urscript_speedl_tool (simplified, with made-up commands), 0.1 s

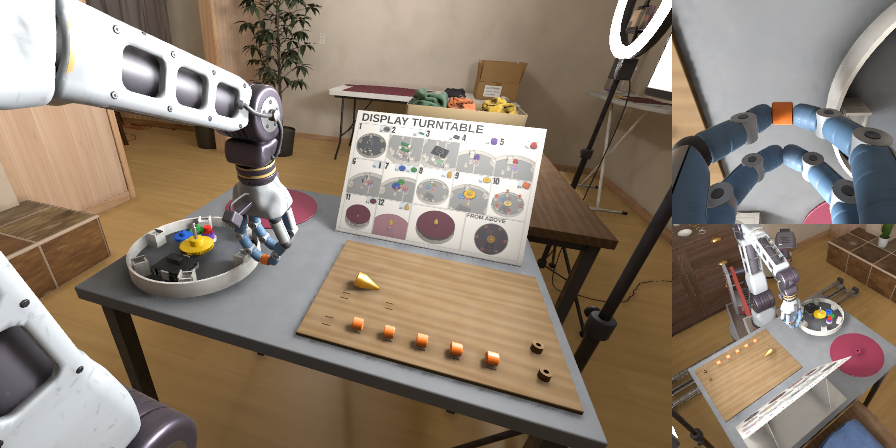R -105 338 515, 6 99 14, -95 1 32, 12, tips 19 -15 146, 18 13 146, -18 5 146, -18 -7 146. Base. Camera 1168, 2 48 88, 100 -5 0

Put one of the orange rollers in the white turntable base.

speedl(in_tool([-0.060, 0.186, 0.012, -0.02, 0.01, 0.09]), a=5)
rq_move(255)
set_thumb([0.000, 0.000, 0.000])
set_index([0.000, 0.000, 0.000])
set_middle([0.000, 0.000, 0.000])
set_ring([0.000, 0.000, 0.000])
set_base([0.000, 0.000, 0.00])
